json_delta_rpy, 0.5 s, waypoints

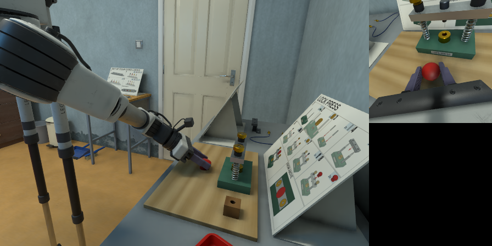R 679 297 37, 68 46 -58, 56 -83 0, 42. Base. Camera 901 -260 352, -46 84 -29, 87 49 4

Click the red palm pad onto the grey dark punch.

{"arm": {"position": {"x": 48.1, "y": 0.7, "z": 104.8}, "rotation": {"roll": 0.1, "pitch": 0.0, "yaw": -16.1}, "grip": 0.30}}
